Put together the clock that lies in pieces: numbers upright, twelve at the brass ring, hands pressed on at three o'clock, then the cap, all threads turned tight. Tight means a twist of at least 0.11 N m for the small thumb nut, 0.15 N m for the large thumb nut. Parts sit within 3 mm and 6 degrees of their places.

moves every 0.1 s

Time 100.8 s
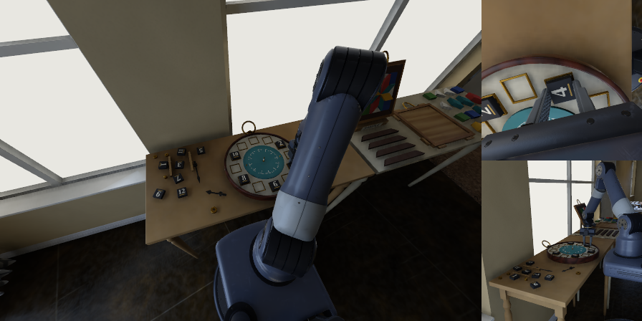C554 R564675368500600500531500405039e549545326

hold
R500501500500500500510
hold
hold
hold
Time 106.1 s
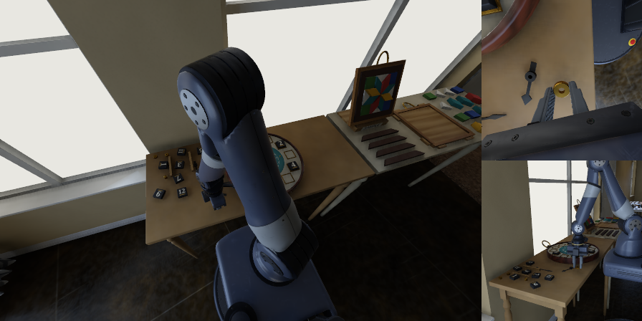C554 R480676324500600500544500410027e498537306

R537480539501482500500
R540483542501480500500
R541486542501479499500
R543490543501479499500
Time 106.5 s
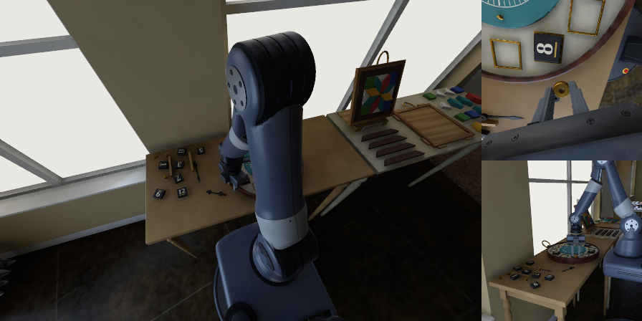C554 R497668341499600500568500427027e512534308

R544492545500478499500
R543494545500478499500
R542494544501479500500
R542496543501479500500
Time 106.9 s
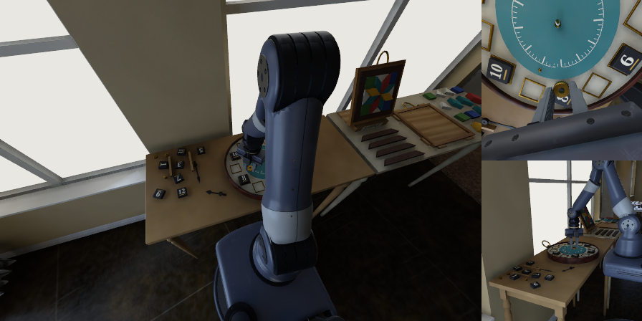C554 R513665358499600499586500449027e523536315

R540498541501480499500
R531501533501484499500
R521502522500489499500
R511502511
